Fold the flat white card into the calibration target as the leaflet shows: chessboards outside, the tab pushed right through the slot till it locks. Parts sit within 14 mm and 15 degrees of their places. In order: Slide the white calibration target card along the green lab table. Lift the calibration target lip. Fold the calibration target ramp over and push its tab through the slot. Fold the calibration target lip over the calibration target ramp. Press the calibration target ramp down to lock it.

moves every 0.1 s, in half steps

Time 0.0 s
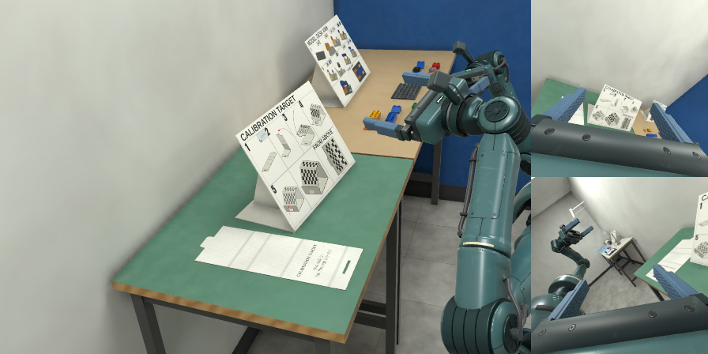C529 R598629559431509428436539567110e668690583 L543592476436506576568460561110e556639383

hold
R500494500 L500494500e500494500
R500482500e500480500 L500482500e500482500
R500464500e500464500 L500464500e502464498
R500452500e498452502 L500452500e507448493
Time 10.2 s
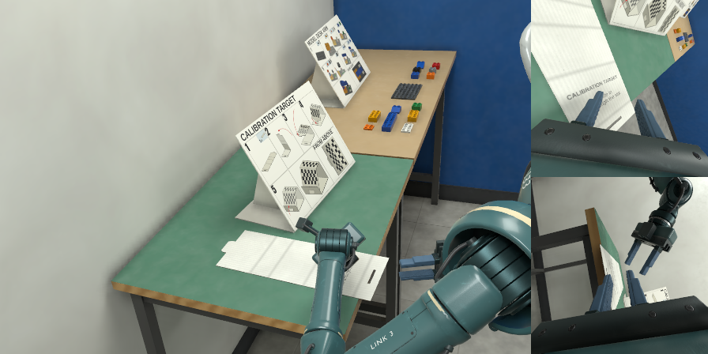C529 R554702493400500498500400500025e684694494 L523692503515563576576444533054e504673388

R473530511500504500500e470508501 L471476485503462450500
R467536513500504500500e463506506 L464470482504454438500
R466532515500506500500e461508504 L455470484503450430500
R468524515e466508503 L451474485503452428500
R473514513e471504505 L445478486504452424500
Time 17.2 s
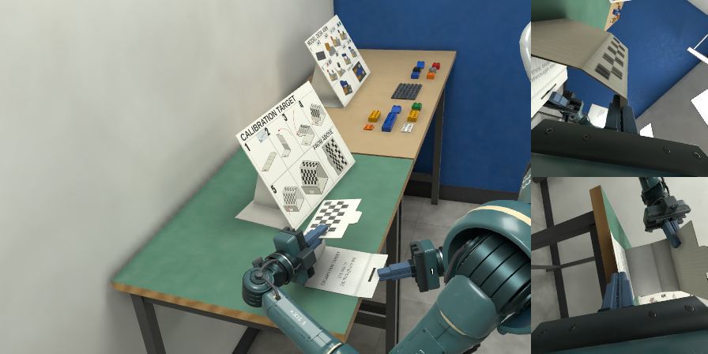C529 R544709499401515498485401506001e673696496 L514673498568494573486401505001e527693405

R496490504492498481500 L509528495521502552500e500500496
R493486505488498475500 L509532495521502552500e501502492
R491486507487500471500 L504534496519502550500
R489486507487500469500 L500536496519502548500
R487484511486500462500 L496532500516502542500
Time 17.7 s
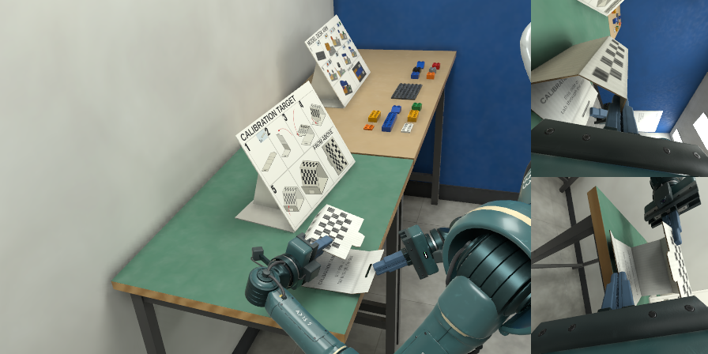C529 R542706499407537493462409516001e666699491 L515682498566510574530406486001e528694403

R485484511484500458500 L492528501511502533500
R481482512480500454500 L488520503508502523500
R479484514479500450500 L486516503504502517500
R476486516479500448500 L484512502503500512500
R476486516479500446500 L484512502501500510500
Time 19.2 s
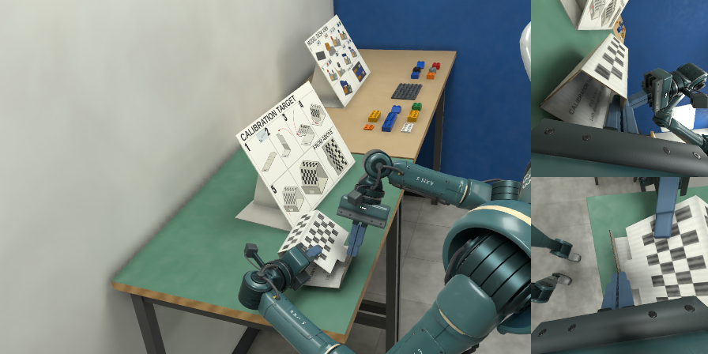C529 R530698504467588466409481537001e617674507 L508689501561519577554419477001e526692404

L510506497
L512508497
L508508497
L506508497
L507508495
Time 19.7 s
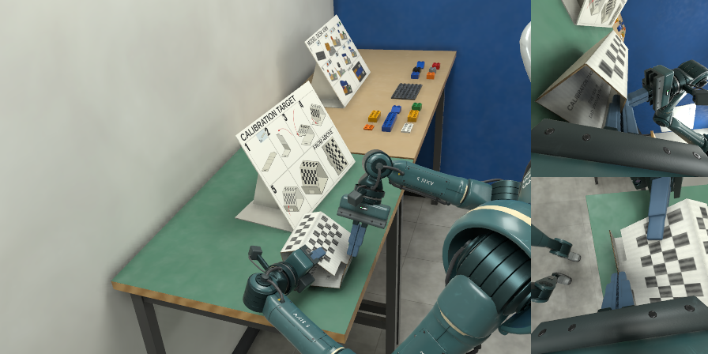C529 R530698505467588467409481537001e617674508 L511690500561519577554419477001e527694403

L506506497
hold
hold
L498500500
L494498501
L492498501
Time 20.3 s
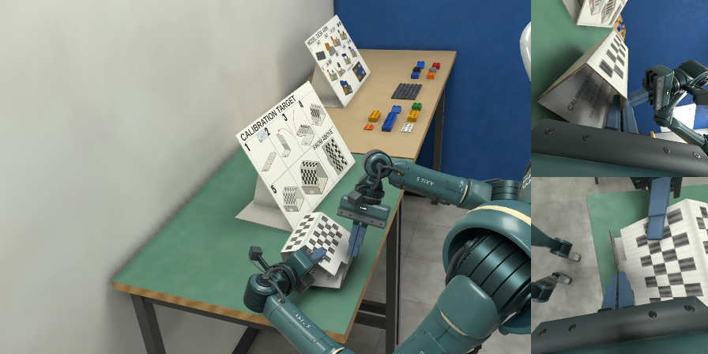C529 R530698505467589467409481537001e617674508 L511690500561519577554419477001e527693403

L494500501
R500500502502500498500 L500504498
L504506496
L507508495e506504501
L506506497498502502500
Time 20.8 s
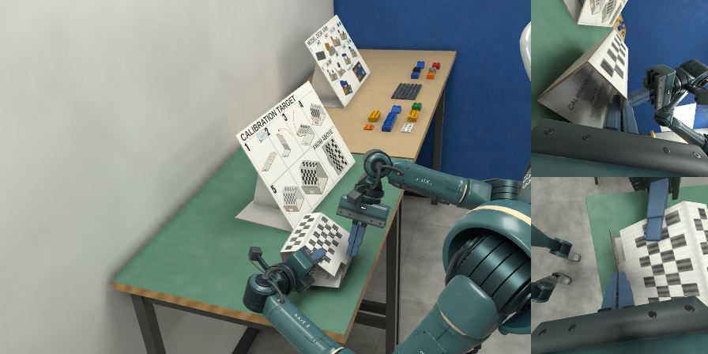C529 R530698505467588467409481537001e617673508 L511691500561519577554419477001e528694403

L504506496
hold
L500502498
hold
R500502502502500496500
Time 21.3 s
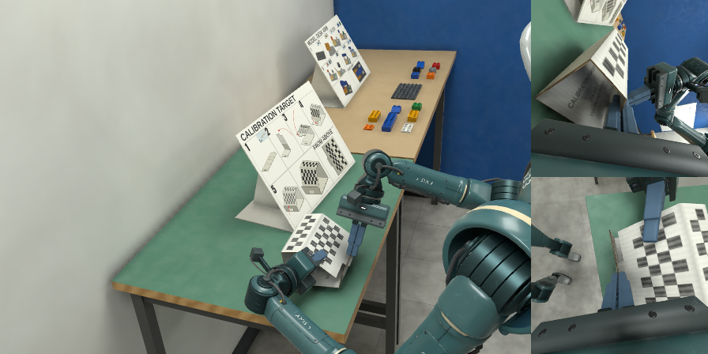C529 R530698505467588467409481538001e617673508 L511691500561519577554419477001e528694403

R498500504497500486500
R493500505493500473500 L498500500
R491500507489500467500 L496500500
R491500507489500467500e444426498 L496502500
R495498506494500479500e466448501 L500504498498502502500
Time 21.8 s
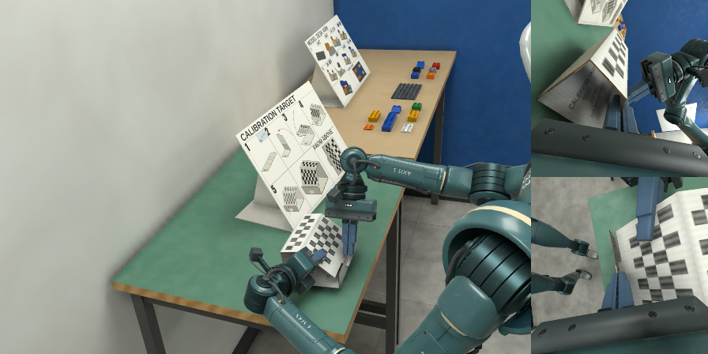C529 R527698506488590458407505538001e606661507 L511692500561519577554419477001e528694403

L504504496
L509506495
R502500502504500498500 L509508493
L509510493
L509510493
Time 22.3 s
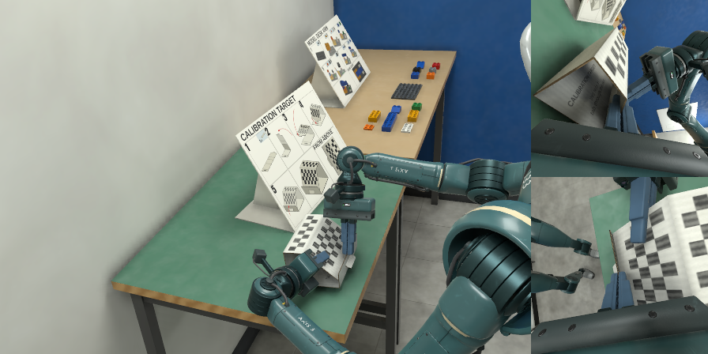C529 R528698506489590458408506538001e605659507 L513692499561519577555420476001e529695402

hold
R500500504
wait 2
R498500502 L500504498498502500521
R498500500500500500500 L498500498500500500500
hold
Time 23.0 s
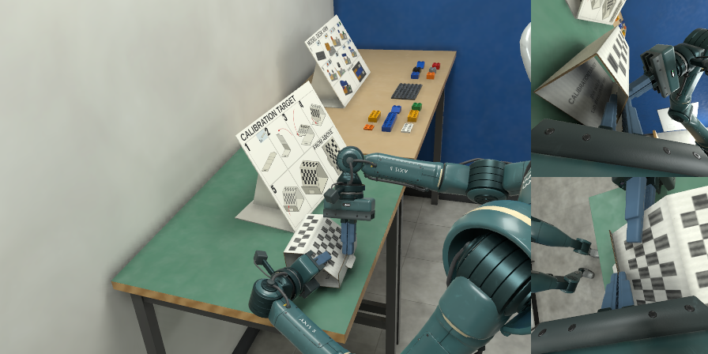C529 R528698506489590458407506537001e604659507 L513693499560519577555420476015e530695401

L498496500
L491496489
L480492476
R500502498 L468486461
R500502498502500500500 L463482450500500500540
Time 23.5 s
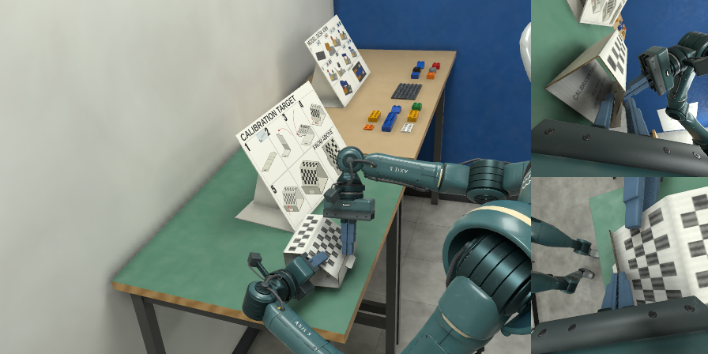C529 R527698506489590458407506537001e604659507 L509691494560519577555420476022e528694399

R502506498502500504500 L465474446500500500540
R502510498503500506500 L477466449500500500540
R504514498503500508500 L491454453500500500533e497496474
R504514498505500509500 L502448456
R504516498503500508500 L508444459
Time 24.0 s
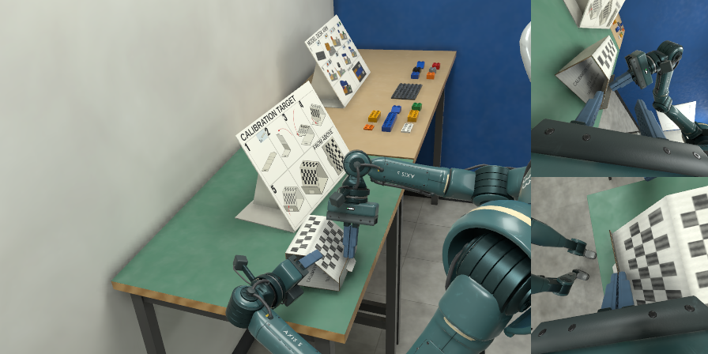C529 R528700505483590460407499538001e609664508 L504681481560519578556420477060e525693391

R502512498503500506500 L508446461
R502510500 L505454466
R500506500502500500500 L504468476
L501482488
L500494496
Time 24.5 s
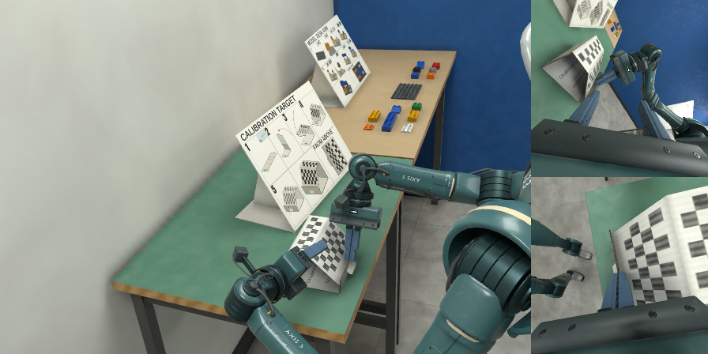C529 R528702505479590462408495538001e611667508 L506671474560520577556420477066e524691385

L500500500500500498500
hold
R500504500500500500512
hold
hold
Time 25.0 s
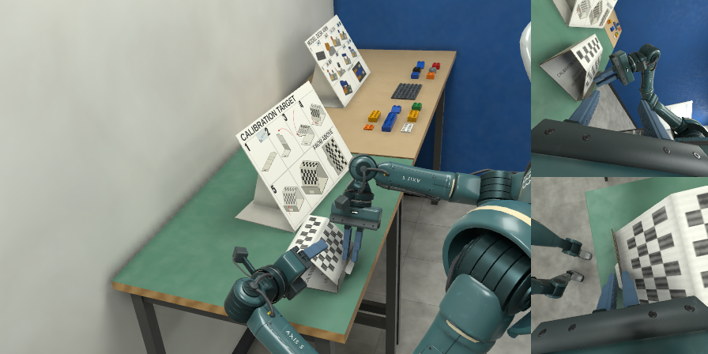C529 R528702505479590462408494538013e611667508 L506671474560519577555420477066e524691385

hold
R502500500
R504494502
R506486505
R511472509
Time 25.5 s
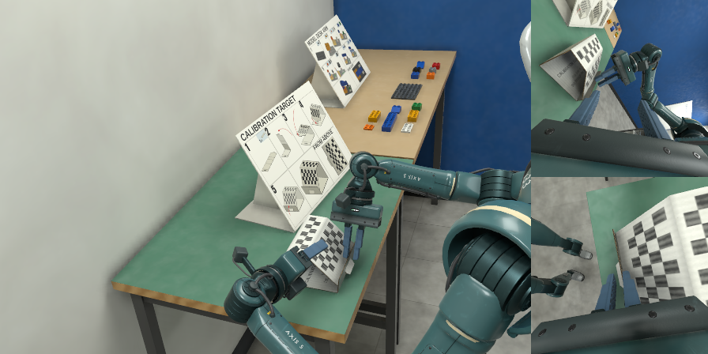C529 R529700506479590462408495538013e612667509 L506671474560519577555420477066e524691385

R517460514500500500540
R525456515501504506540
R529458509503506514540
R540468504502510522537e561548510
R542474500503514528500
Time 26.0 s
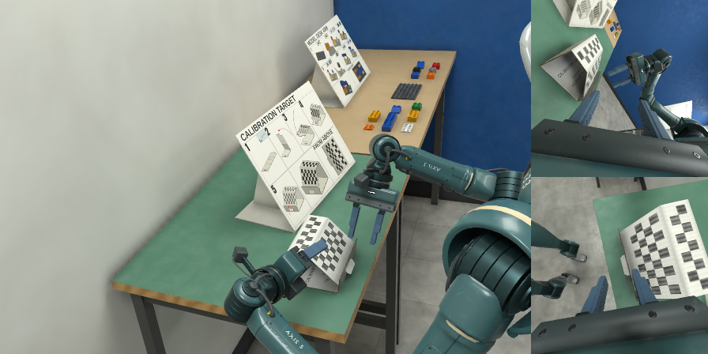C529 R537690508467588465411483543046e620671513 L506671474560519577555420477066e524691385

R546476499503516530500
R544476498503516530500
R536480498502514524500
R526486499502510518500
R514492499
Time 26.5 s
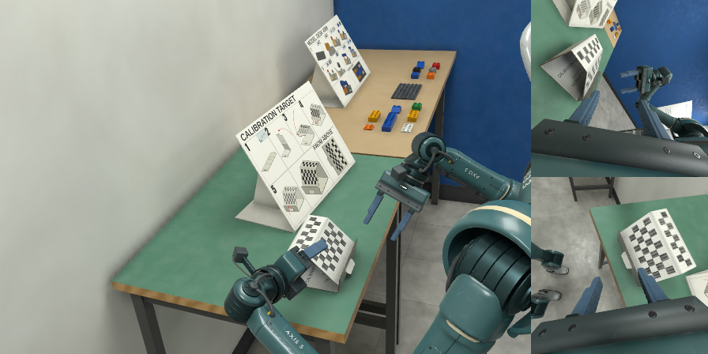C529 R547685508445579474423463552061e638683512 L506671474560519577555420477066e524691385

hold
hold
hold
hold
hold
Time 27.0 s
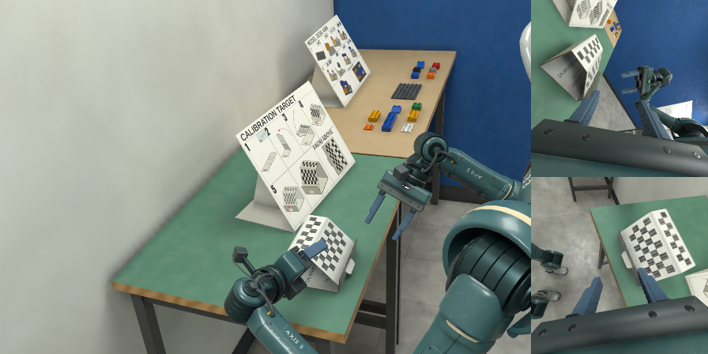C529 R547685508445579473423463552061e639683512 L506671474560519577555420477066e524691385

hold
hold
hold
hold
hold
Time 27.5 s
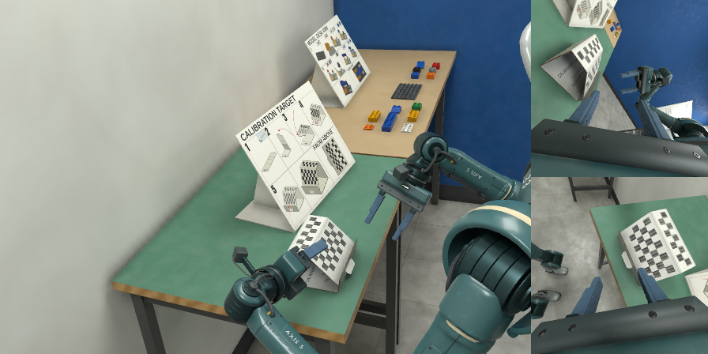C529 R547685508445579473423463552061e639683512 L506671474560519577555420477066e524691385

done
